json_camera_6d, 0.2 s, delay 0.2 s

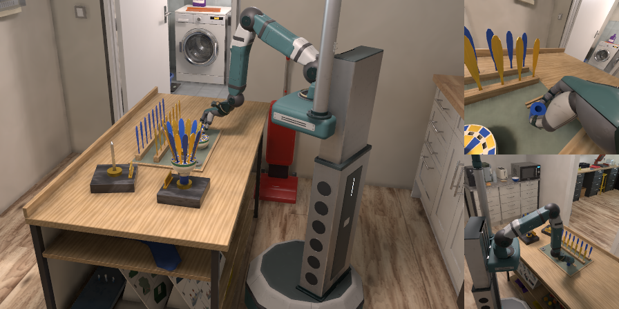R -142 -121 2109, -48 86 19, -43 -41 80, 14, tips 15 28 125, 15 69 125, 7 44 67. Base. Camera 882, 3 -89 -45
{"arm": {"position": [-0.142, -0.121, 2.109], "rotation": [-0.768, -0.302, -0.564, -0.428, -0.413, 0.804], "gripper": 0.014, "thumb": [0.015, 0.028, 0.125], "index": [0.015, 0.069, 0.125], "middle": [0.007, 0.044, 0.067]}, "base": [0.000, 0.000, 0.000]}

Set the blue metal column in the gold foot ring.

{"arm": {"position": [-0.157, -0.148, 2.063], "rotation": [-0.742, -0.281, -0.609, -0.485, -0.402, 0.777], "gripper": 0.000, "thumb": [0.016, 0.041, 0.121], "index": [0.016, 0.056, 0.122], "middle": [0.007, 0.044, 0.064]}, "base": [0.000, 0.000, 0.000]}
